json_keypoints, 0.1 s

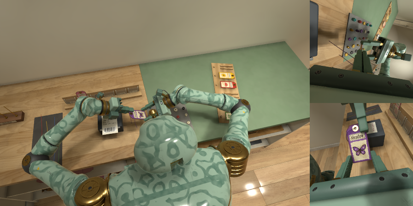R 438 -3 127, -1 86 -52, 100 0 -1, 49. L 459 63 161, 0 -82 -57, 1 -57 82, 1. Base. Camera 20 85 964, 48 -15 -86, -27 -96 2
{"right": {"points": [439.3, -105.9, 188.5, 403.9, -3.3, 126.9, 472.6, -3.0, 126.2]}, "left": {"points": [458.3, 161.4, 230.1, 458.9, 57.0, 170.0, 458.6, 69.1, 152.6]}, "base": [0.0, 0.0, 0.000]}

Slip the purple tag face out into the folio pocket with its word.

{"right": {"points": [439.5, -106.0, 188.4, 408.3, -3.3, 127.0, 468.0, -3.0, 126.3]}, "left": {"points": [458.0, 161.7, 230.2, 458.6, 57.6, 169.7, 458.4, 69.0, 153.3]}}
